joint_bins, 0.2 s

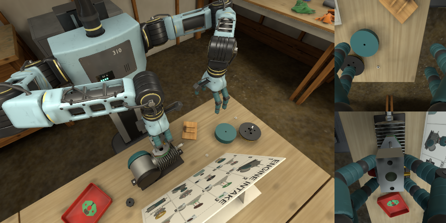R joints 114 14 -101 89 113 -85 75, 444 7 231, 0 0 -100, 100 -6 0, 28, tips 19 -22 130, 19 22 130, -19 24 131, -19 -24 131. L joints 112 68 -100 118 102 -96 50, 409 266 217, -1 0 -100, -100 0 1, 102, tips 19 59 131, 19 -60 131, -19 -59 131, -19 59 131. Torso joints 653. Base. Camera 706 -87 723, -54 28 -79, 54 84 -7

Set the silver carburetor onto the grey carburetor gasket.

127 128 127 128 127 129 130 30 128 128 128 128 128 128 128 128 128 128 128 128 128 128 128 128 128 128 128 232 128 128 128 128 128 128 128 128 128 128 128 128 128 128 128 128
